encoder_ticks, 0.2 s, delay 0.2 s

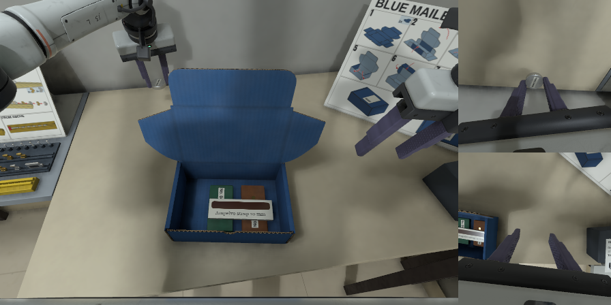R joints 95 72 -84 125 -86 90 55, 393 -286 961, 15 8 -99, -3 -100 -8, 69. L joints 87 15 -90 43 -105 76 -129, 702 209 887, 29 11 -95, -37 93 0, 40. Torso joints 335. Base. Head 0 54. Camera 143 0 1295, 59 0 -81, 0 -100 0
3132,2873,1091,3470,1064,3067,2670,69,3041,2222,1028,2539,851,2916,584,40,335,0,0,2048,2047,2662

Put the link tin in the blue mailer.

3133,2872,1092,3472,1064,3068,2672,69,3051,2301,1021,2691,839,2947,692,31,335,0,0,2048,2047,2662
